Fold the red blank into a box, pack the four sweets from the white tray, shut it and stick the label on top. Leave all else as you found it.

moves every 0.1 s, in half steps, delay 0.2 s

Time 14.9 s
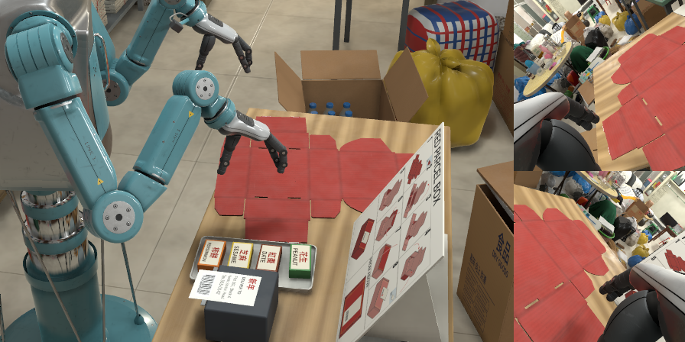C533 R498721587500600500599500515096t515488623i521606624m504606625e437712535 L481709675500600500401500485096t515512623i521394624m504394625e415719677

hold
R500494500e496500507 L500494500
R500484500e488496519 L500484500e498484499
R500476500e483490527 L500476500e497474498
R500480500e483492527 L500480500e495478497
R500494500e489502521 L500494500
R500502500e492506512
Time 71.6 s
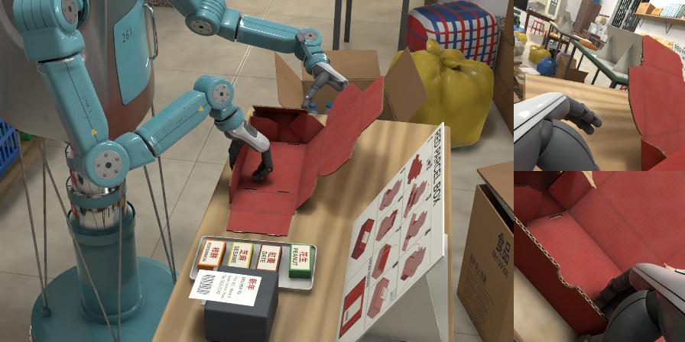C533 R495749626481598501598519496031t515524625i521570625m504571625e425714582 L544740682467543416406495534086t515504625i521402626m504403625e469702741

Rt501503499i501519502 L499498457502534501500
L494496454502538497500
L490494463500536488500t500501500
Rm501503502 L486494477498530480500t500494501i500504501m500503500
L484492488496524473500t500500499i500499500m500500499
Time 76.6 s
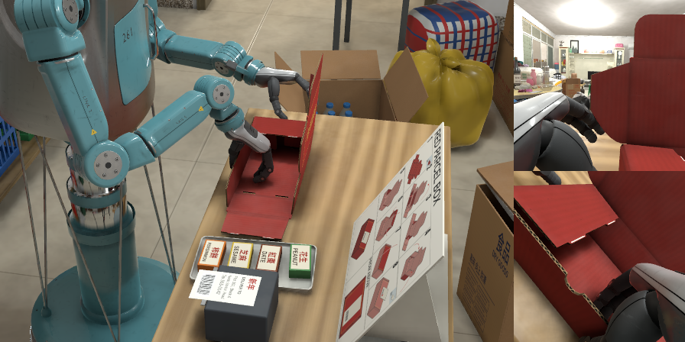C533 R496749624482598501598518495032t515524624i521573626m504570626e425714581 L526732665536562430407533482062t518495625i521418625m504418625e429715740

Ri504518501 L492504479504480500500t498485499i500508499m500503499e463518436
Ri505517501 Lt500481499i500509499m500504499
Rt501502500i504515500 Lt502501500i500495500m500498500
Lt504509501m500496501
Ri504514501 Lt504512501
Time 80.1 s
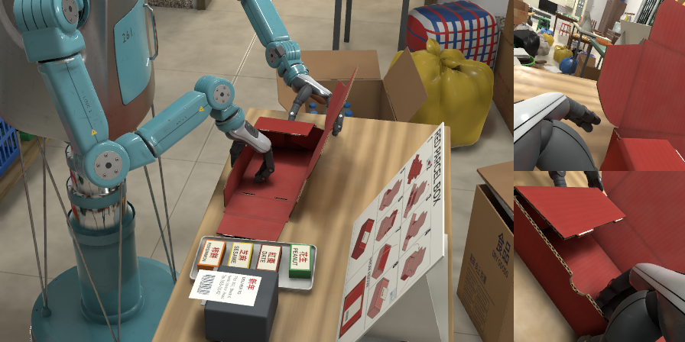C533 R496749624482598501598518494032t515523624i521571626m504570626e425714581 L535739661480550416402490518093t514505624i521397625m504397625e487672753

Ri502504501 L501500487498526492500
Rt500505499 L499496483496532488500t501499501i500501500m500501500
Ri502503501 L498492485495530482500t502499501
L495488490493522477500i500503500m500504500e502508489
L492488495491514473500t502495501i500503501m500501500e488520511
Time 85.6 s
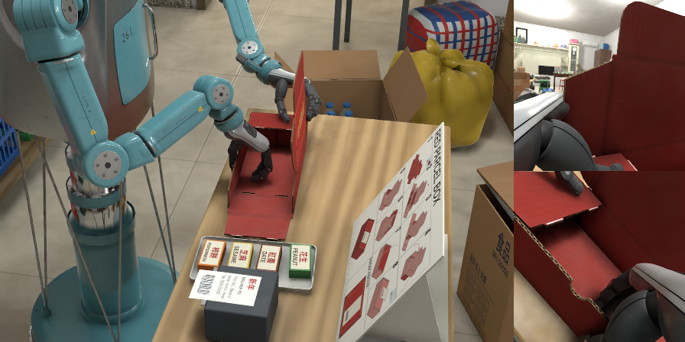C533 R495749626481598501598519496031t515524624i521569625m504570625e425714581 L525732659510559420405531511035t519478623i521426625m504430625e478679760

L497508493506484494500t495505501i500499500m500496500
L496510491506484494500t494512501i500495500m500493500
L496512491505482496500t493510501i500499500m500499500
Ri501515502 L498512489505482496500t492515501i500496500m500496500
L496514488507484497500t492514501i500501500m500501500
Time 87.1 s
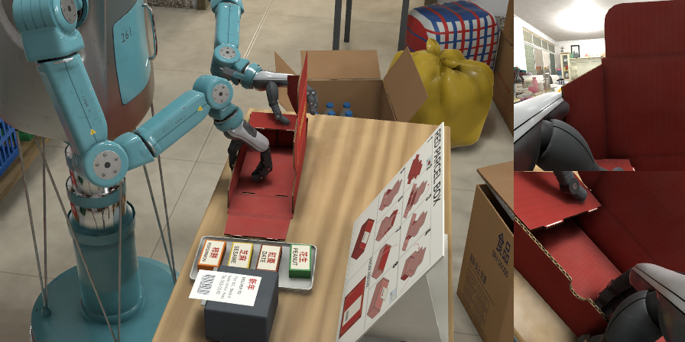C533 R495749625481598502598519496031t515524624i521569626m504570626e425714581 L525731658540565436409538482051t518483623i521417626m504417625e479686752

Ri501517501m500500499 L495526490e459546498
Lt485529495e444556498
Ri501518501 Lt486527496e439558495
Lt487524496e437558491
Lt487521497e435556487
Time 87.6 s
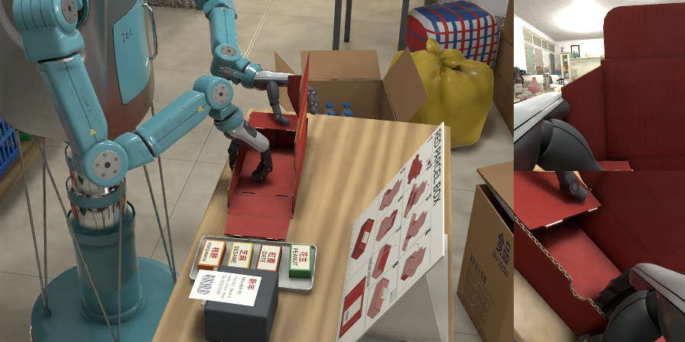C533 R495749625481598502598519496031t515524625i521569625m504570625e425714581 L525731658540565436409538482052t516484623i521417626m504417625e470694753

Lt488519497e431554482
Lt488517498e430550477
Rt502507498 Lt489517498e429548474
Le429546469
Le428542464
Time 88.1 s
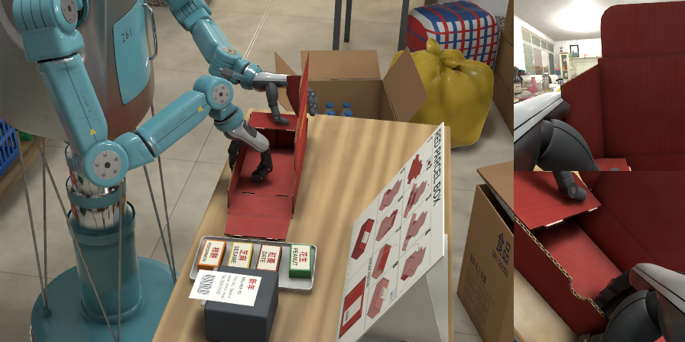C533 R495749625481598502598519496031t516524625i521570625m504570625e425714581 L525731657539566435409537483049t516481621i521417626m504417625e454705750

Rt501507499 Le429538459
Ri500518501 Le432534454
Lt490518500e449524465
hold
Ri501518502
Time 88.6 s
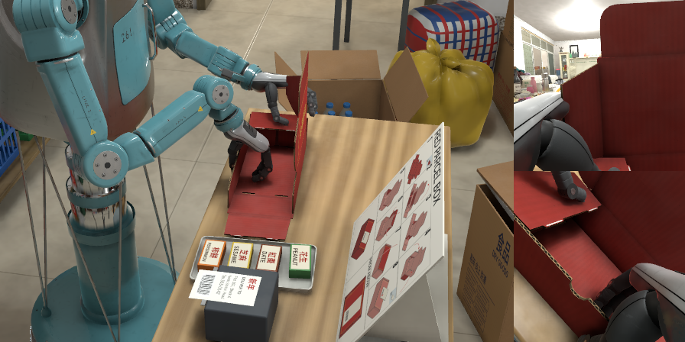C533 R495749626481598502598519496031t515524624i521570625m504570625e425714581 L525731657539565435409538483049t515481620i521417626m504417625e440713742

Lt490519500
Lt491519500
Rt502506499 L502522501502498504500t491521499i500498500m500498500
L505522503497494512500
L507520507493488519500t491522500i500497500m500497500
L508520510490482522500
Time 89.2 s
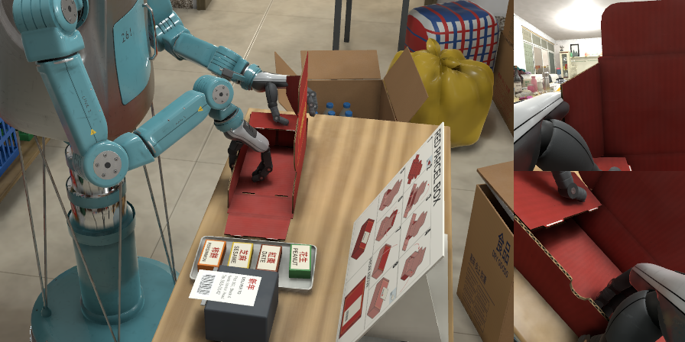C533 R495749626481598502598519496031t515524624i521570625m504570625e425714581 L525731657538566435408534481052t516482620i521416626m504415625e440713742

Rt501506499 L508520510490480522500t490521499i500497500m500497500
L505520510492478521500
L502520511493476519500t490519498i500496500m500496500
Ri501519502 L501522510494474517500
L501522510493474515500t490515498i500496500m500496500e470514457
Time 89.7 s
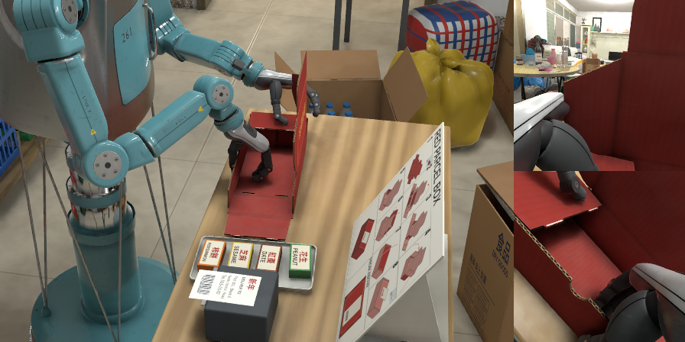C533 R495749626481598502598519496031t515524624i521570625m504570625e425714582 L527732660537566434409514462067t517493621i521412626m504411625e439715737

L499520509493474515500
Rt501505499i501519502 L501520510495474516500t489515498i500496500m500496500
L501520510494474517500e496506473
L500522512494474517500t489509498i500499500m500499500e507502485
L499520509494476517500e515500491
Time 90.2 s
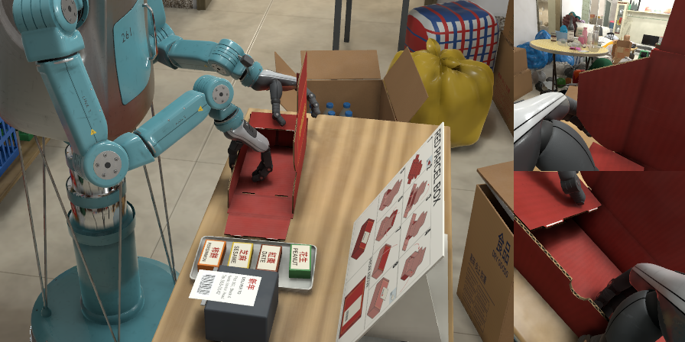C533 R495749626481598502598519496031t515524624i521569625m504570625e425714582 L527734663542566438419496442085t516506621i521406626m504406625e435717728

L497520508495476518500t495495502i500502500m500503500e516500489
Ri501520502 L495518504497478519500t499489503i500504500m500504500e508502479
L493514500498478518500t500489503i499500500m500501500e500504467
L494512498500476514500t500485503i500503500m500502500
L496512500501476513500t499484502i500505500m500502500
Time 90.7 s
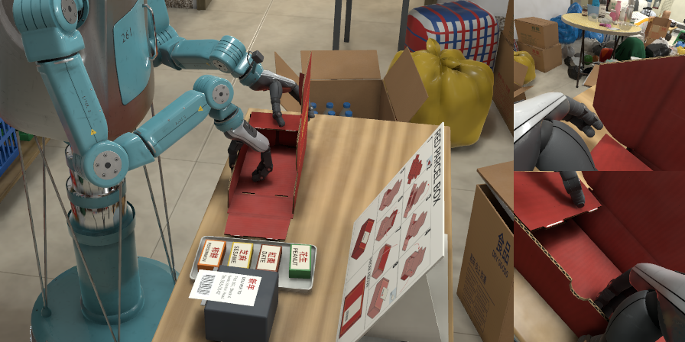C533 R495749626481598502598519496031t515524624i521569626m504570625e425714582 L524736664542569441434479428081t516505623i521408626m504409625e438718724

L496510500503476514500t499480501i500509500m500504500
Ri502521501 L496510500502474515500t499480500i500508500m500504500
L497510501503472514500t499481500i500506500m500505500
L499510502501476513500t498482499i500506500m500506500
L502512504503484507500t498482498i500506499m500506499
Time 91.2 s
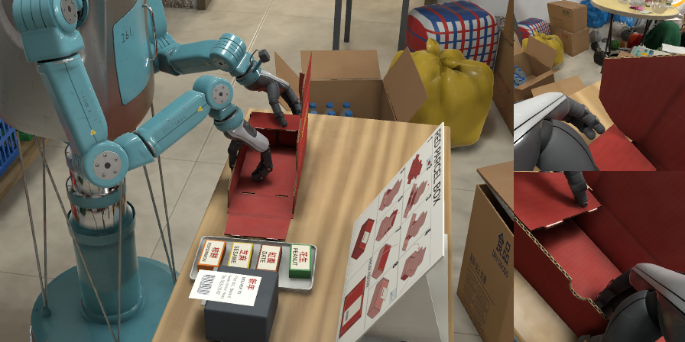C533 R495749625481598502598519496031t515524624i521569626m504570625e425714581 L521737663543574448453470417062t518493625i521418626m504414625e438718713

Ri501521500 L504512505t498482498i500506499m500506499
Lt496500499i500494500m500498500
Lt494502500i500492500
Lt493498500i500495500m500499501
L504510500503498502500i500501500
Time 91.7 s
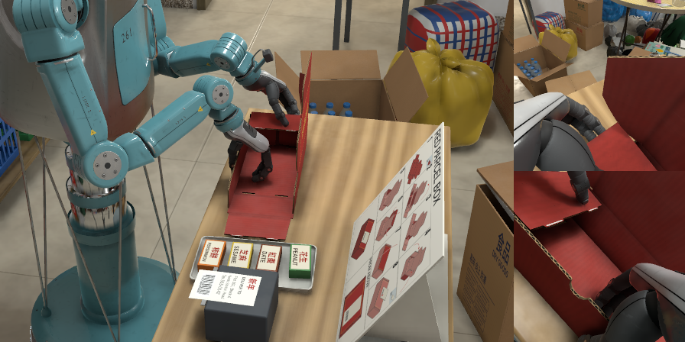C533 R495749625481598502598519496031t515524624i521570625m504570625e425714582 L521737663544575451459468415059t519492624i521417625m504417625e438718710

L503510499502498504500t493497500i500501500m500501500
L504512498501498503500t495494500i500505500m500504500
L502512497501500503500t496495500i500505500m500504500
Ri501521502 L500514496500500504500i500505500m500505500
L502514497t496494500i500504500m500504500
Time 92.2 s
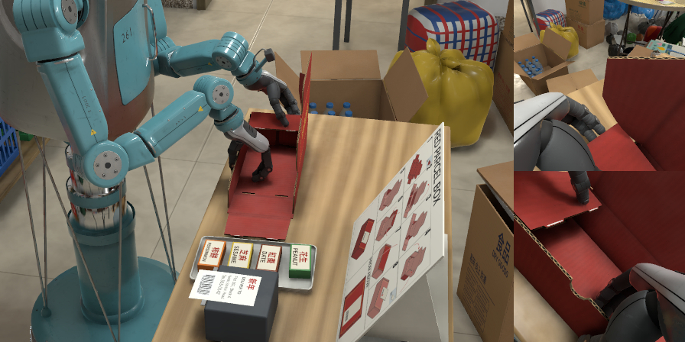C533 R495749626481598502598519496031t515524624i521570625m504570625e425714582 L521737663542575449459466415054t519489625i521420625m504421625e438718710

L502514497500498504500t496490500i500501500m500505500
Rt501504500 L502516494501498506500t496496500i500503500m500501500
L500518493501498506500t496489499i500508499m500502499
L500518493501498506500t497482497i500513498m500504498e510498504
L499520490501498506500t497481497i499514498m500505499e511498505
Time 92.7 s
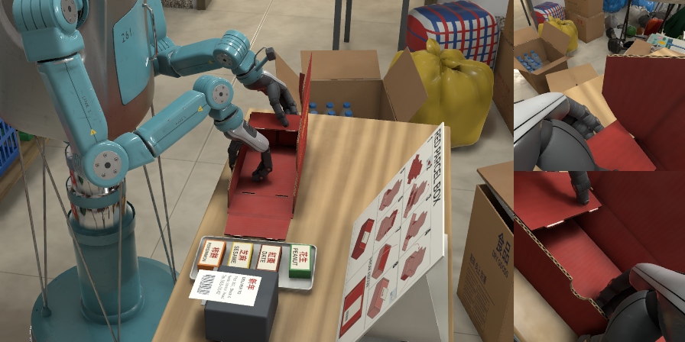C533 R495749626481598502598519496031t515524625i521570625m504570625e425714582 L520737662540575447460462416048t520486625i521422625m504425625e438718709

L499520490503498507500t496480497i499516498m500507499
L498522489
Ri501520502 L496524488506498506500t496480496
Rt501503499 L494526487506498506500
L495528485507498507500e510498495
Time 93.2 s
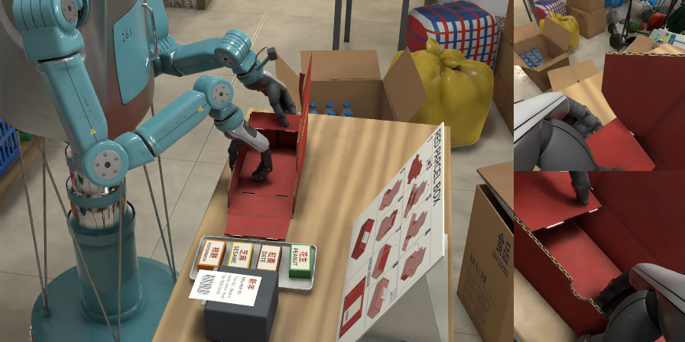C533 R495749626481598502598519496031t515524625i521570625m504570625e425714581 L520737662539576447462461416045t521484625i522422626m504426625e440717709

Le511500498
Ri502521501
L496528488
hold
Lt495482497
L497526486506498506500t495484498i498514498m500506499
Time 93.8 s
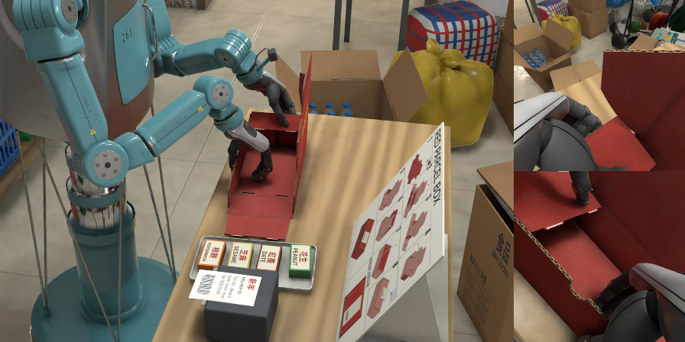C533 R495749626481598502598519496031t515523624i521569626m504570625e425714581 L519737661538577448463461416045t522483624i522422626m504425625e441717710

L499524487506496506500t494491499i499508499m500503499
L499522487504494505500t493498500i499503499m500500499
Ri502522501 L500520488t493500501i499502500m500499500
L502518489505494503500t492500501i499504500
L503514492505494503500t493496500i499503500m500501500e512496496
Rt500504499 L504506498503494502500t495491498i500504499m500502499e513496501
